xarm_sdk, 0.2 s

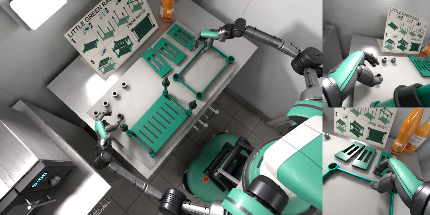R 608 -287 65, 1 44 -90, 100 -1 0, 28, tips 15 26 124, 24 68 125, 6 68 125, -10 41 66, -21 39 59. L 687 248 86, 7 -79 -61, -100 -8 0, 40, tips 15 -19 125, 24 -74 126, 6 -74 126, -10 -40 66, -22 -39 60. Base. Camera 382 273 1069, 17 -20 -97, -76 -65 0
right.set_servo_cartesian([608.1, -287.4, 65.2, 179.9, -26.0, 89.3])
right.set_gripper_position(246)
right.move_thumb(15.1, 25.5, 124.4)
right.move_index(23.7, 68.1, 125.4)
right.move_middle(6.3, 68.4, 125.2)
right.move_ring(-9.7, 40.5, 66.4)
right.move_little(-20.9, 38.8, 59.5)
left.set_servo_cartesian([686.7, 248.2, 86.0, -179.6, -52.4, -85.6])
left.set_gripper_position(351)
left.move_thumb(14.9, -19.4, 124.6)
left.move_index(23.9, -74.0, 125.6)
left.move_middle(6.3, -74.0, 125.5)
left.move_ring(-9.9, -39.9, 65.8)
left.move_little(-21.5, -38.7, 59.6)
base.move(0.0, 0.0, 0.0)

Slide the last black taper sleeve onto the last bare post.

right.set_servo_cartesian([607.9, -287.4, 65.3, 179.9, -26.0, 89.3])
right.move_thumb(15.2, 25.3, 124.5)
right.move_index(23.9, 68.0, 124.7)
right.move_middle(6.2, 67.9, 125.4)
right.move_ring(-9.8, 40.7, 66.5)
right.move_little(-20.6, 38.8, 59.5)
left.set_servo_cartesian([686.7, 247.8, 69.4, -179.6, -52.3, -85.5])
left.set_gripper_position(353)
left.move_thumb(15.0, -19.2, 124.7)
left.move_ring(-9.9, -39.8, 65.8)
left.move_little(-20.8, -39.4, 58.9)
base.move(-0.1, -0.1, 0.0)
